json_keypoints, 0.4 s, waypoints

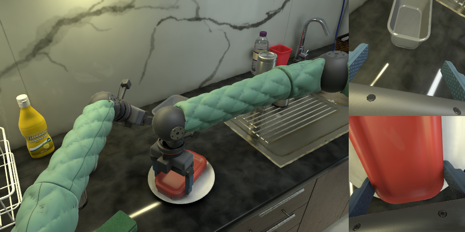R 704 272 36, 1 -1 -100, -91 -41 -1, 97. L 955 228 96, 31 -72 -62, -92 -39 0, 110. Camera 205 543 670, 71 -40 -58, -51 -86 -3
{"right": {"points": [702.5, 273.2, 156.4, 757.2, 296.1, 36.8, 650.5, 248.4, 36.0]}, "left": {"points": [918.3, 315.2, 170.3, 895.6, 202.7, 96.4, 1015.1, 253.7, 96.3]}}

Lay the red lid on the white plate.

{"right": {"points": [702.4, 273.3, 155.8, 762.8, 298.8, 36.1, 644.2, 245.7, 35.4]}, "left": {"points": [918.7, 315.3, 169.9, 895.8, 202.8, 96.1, 1015.4, 253.7, 95.9]}}
